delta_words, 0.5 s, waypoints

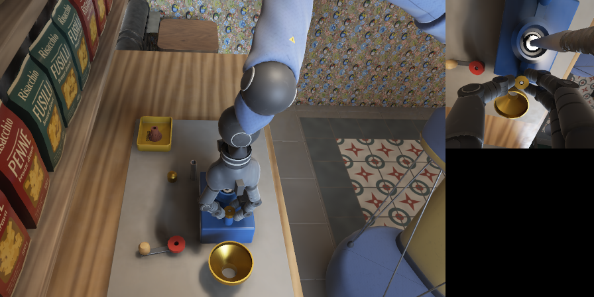R 62 713 489, 0 100 0, 97 0 26, 14, tips 0 -19 175, 15 17 176, -15 18 176. Camera 843, 5 72 69, 100 -7 0

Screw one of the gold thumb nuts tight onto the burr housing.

R right 1 up 1 away 1 cw 58 close 14t500532482i500476489m500473488
